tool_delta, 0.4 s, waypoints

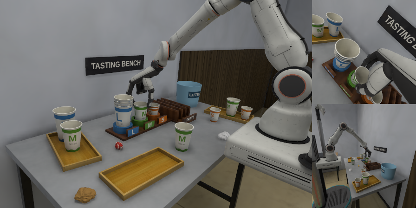R -54 344 1037, 7 99 -8, -92 9 39, 67, tips 21 21 176, 33 111 178, 9 108 178, -14 59 86, -30 57 78. Base. Camera 1271, 2 31 95, 100 -7 0

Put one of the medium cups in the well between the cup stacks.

R500500500499499500504t500498500i500502500m500503500r500500501l500500501 B500500500
